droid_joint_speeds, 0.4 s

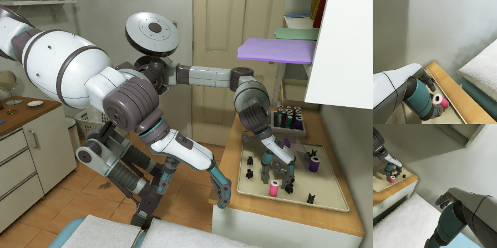R joints 66 138 -46 109 -36 39 153, 472 -684 290, 0 0 -100, 100 0 0, 119, tips 21 -14 152, 30 130 154, 6 130 155. L joints 127 -1 -90 87 54 -80 77, 729 -327 87, 0 0 -100, -96 27 0, 25, tips 21 -27 154, 22 -90 155, 9 -54 92. Torso joints 280. Base. Camera 551 -1133 701, -18 87 -45, 98 20 0

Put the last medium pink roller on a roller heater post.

[0.01, 0.01, 0.00, 0.00, 0.01, 0.02, 0.00, 0.00, 0.000, 0.000, 0.000, 0.000, 0.000, 0.000, 0.000, 0.000, 0.000, 0.01, 0.00, -0.05, 0.01, 0.00, 0.04, 0.03, 0.90, 0.001, -0.019, 0.000, 0.004, 0.021, 0.000, 0.000, 0.000, 0.000, -0.008, 0.000, 0.000, 0.000]
